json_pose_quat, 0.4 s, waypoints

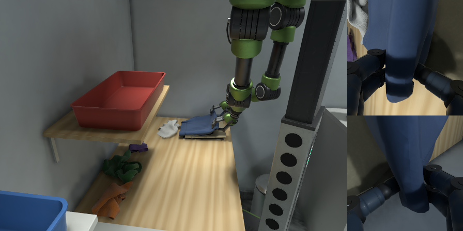R 493 -373 79, 69 34 -64, 54 35 77, 3, tips 0 -8 141, 12 12 145, -12 12 145. L 381 -200 81, 72 29 -63, -54 -34 -77, 3, tips 0 7 140, 12 -14 146, -12 -13 145. Base. Camera -228 1027 806, 55 -71 -43, -79 -61 0
{"right": {"position": [0.493, -0.373, 0.079], "rotation": [0.238, 0.448, 0.787, 0.352], "gripper": 0.003, "thumb": [0.000, -0.008, 0.141], "index": [0.012, 0.012, 0.145], "middle": [-0.012, 0.012, 0.145]}, "left": {"position": [0.381, -0.200, 0.081], "rotation": [0.340, -0.776, 0.461, -0.263], "gripper": 0.003, "thumb": [0.000, 0.007, 0.140], "index": [0.012, -0.014, 0.146], "middle": [-0.012, -0.013, 0.145]}, "base": [0.000, 0.000, 0.000]}

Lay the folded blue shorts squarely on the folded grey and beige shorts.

{"right": {"position": [0.488, -0.376, 0.077], "gripper": 0.000, "thumb": [0.000, 0.013, 0.129], "index": [0.012, -0.009, 0.135], "middle": [-0.012, -0.008, 0.136]}, "left": {"position": [0.375, -0.204, 0.079], "gripper": 0.000, "thumb": [0.000, -0.014, 0.128], "index": [0.012, 0.009, 0.135], "middle": [-0.012, 0.009, 0.135]}}
